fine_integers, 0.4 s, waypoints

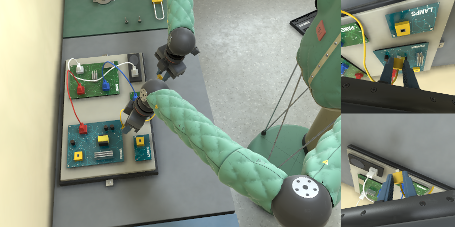R 707 -39 131, 29 -18 -94, -49 81 -31, 21. L 849 160 120, 48 -8 -88, 39 91 13, 21. Base. Camera 786 827 1131, -7 -57 -82, -99 13 -1
70749,-3892,13076,-8094,27703,-3848,2077,84897,16014,11965,5727,25763,357,2077,0,0,0

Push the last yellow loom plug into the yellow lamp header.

73931,8294,14718,-3098,25994,-1522,0,95245,20099,12558,1267,24803,109,0,1,2,2
